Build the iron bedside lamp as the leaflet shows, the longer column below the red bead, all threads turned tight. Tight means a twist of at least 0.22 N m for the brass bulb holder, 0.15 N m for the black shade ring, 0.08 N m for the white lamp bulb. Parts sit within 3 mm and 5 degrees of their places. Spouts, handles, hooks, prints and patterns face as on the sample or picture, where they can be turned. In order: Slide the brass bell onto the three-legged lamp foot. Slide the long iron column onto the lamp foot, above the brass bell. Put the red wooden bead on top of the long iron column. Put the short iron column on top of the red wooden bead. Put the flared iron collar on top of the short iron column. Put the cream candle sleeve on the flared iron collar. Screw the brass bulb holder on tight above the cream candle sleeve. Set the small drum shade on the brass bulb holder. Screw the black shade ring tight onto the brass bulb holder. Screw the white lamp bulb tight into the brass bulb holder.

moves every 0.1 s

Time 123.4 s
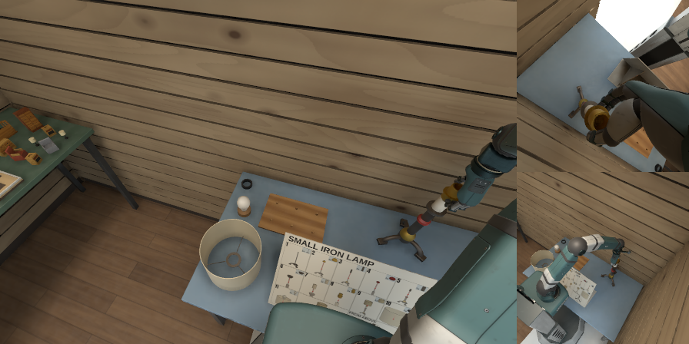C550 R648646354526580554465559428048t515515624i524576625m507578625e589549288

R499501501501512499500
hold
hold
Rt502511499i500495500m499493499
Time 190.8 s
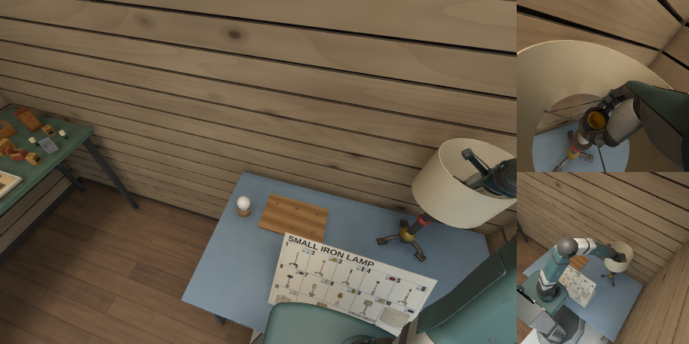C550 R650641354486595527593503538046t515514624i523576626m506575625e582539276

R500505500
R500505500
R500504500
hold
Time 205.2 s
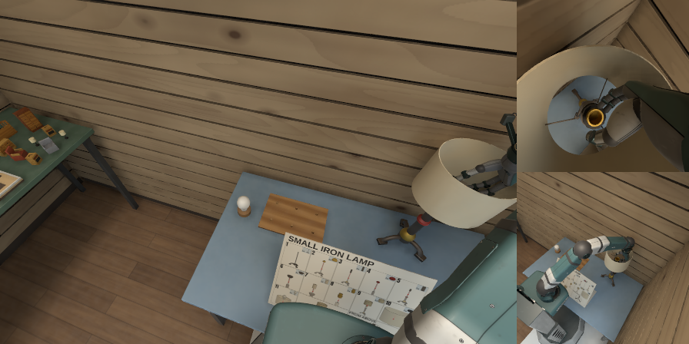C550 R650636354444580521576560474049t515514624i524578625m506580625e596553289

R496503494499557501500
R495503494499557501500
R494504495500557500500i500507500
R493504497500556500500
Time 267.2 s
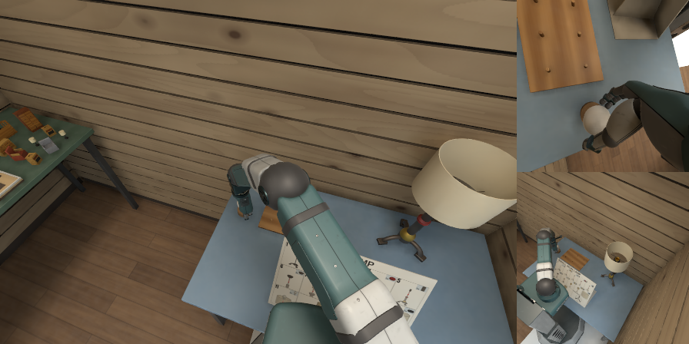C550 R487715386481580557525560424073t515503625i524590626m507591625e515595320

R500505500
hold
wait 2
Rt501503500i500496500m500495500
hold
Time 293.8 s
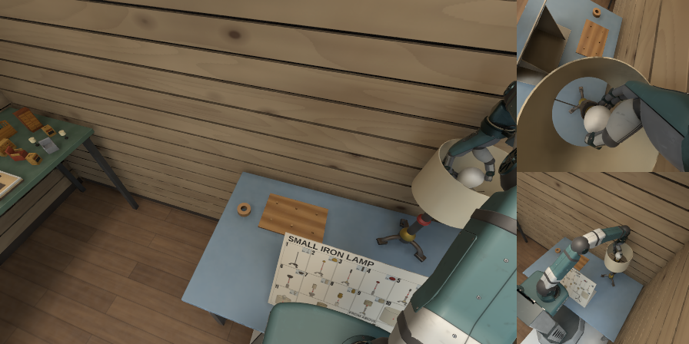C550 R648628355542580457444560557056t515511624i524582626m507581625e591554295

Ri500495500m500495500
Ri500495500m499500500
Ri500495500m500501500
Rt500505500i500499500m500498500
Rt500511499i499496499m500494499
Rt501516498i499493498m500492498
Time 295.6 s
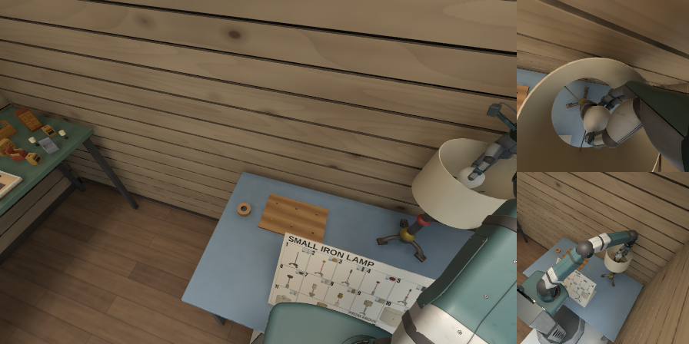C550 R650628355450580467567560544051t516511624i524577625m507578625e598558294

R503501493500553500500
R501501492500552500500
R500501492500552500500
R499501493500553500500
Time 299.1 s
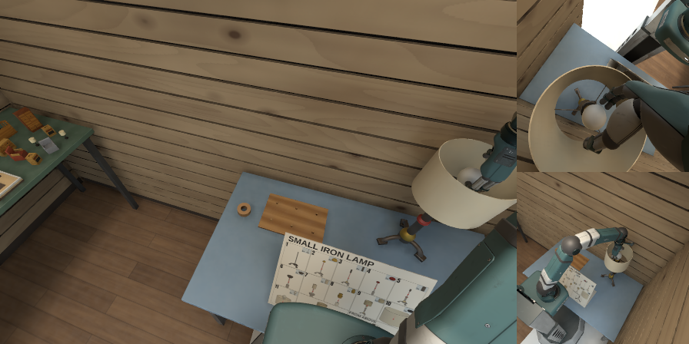C550 R648618353532580551458560432071t514504624i524590625m506589625e584542282

R500463500
R498462498
R494464494
R487470486
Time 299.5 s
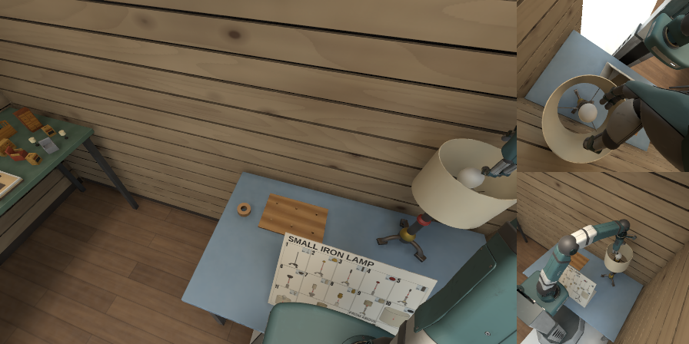C550 R646602351532580551458560432071t514504624i524590625m506589625e581540279

R481479479
R476487474
R474493472
R475496472
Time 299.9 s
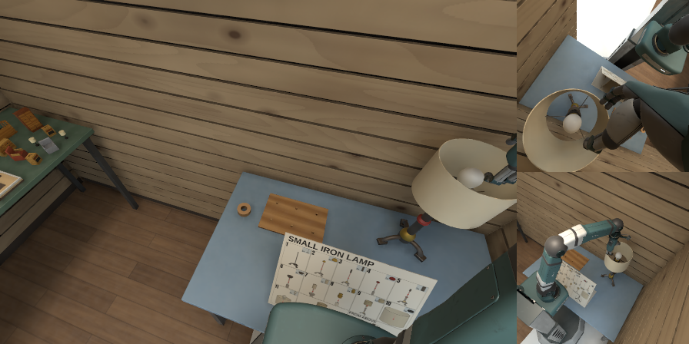C550 R636596340532580551458561432071t514504624i524590625m506589625e572533269

R478497475
R484498482
R490499489
R496501495
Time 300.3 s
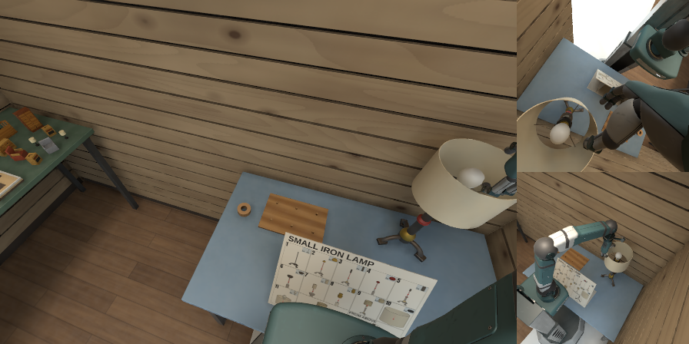C550 R630595333532580551458560432071t514504624i524590625m506589625e565530260

hold
R500501500
hold
hold
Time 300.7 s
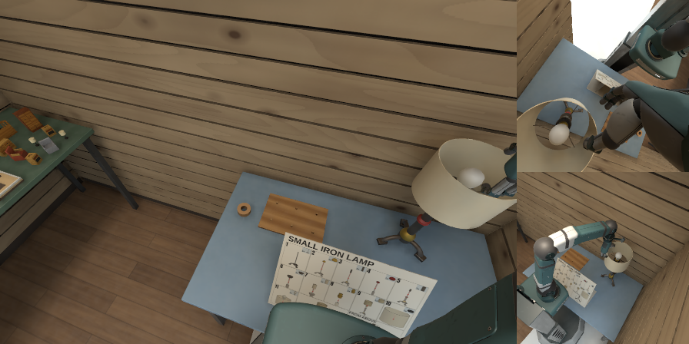C550 R630595333532580551458560432071t514504624i524590625m506589625e564530260

hold
hold
hold
hold
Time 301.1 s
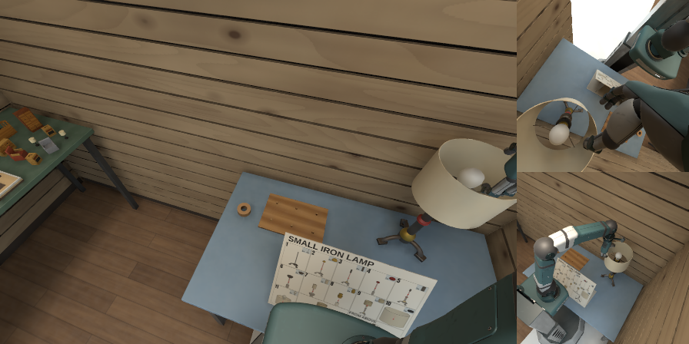C550 R630595333532580551458560432071t514504624i524590625m506589625e564530260

done
